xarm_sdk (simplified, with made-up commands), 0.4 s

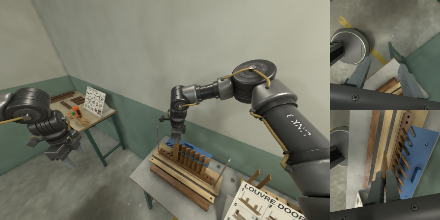R 546 -114 340, -2 0 -100, 97 -25 -2, 6. L 460 351 384, 0 0 -100, 100 -9 0, 52. Base. Camera 138 -9 834, 82 -9 -56, -11 -99 0
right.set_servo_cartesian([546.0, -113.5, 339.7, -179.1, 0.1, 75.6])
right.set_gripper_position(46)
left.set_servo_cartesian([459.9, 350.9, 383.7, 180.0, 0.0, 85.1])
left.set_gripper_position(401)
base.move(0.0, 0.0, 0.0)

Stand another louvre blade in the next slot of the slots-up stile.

right.set_servo_cartesian([604.0, -83.7, 259.4, -179.9, -0.2, 94.0])
right.set_gripper_position(0)
left.set_servo_cartesian([460.0, 350.7, 383.7, 180.0, 0.0, 85.1])
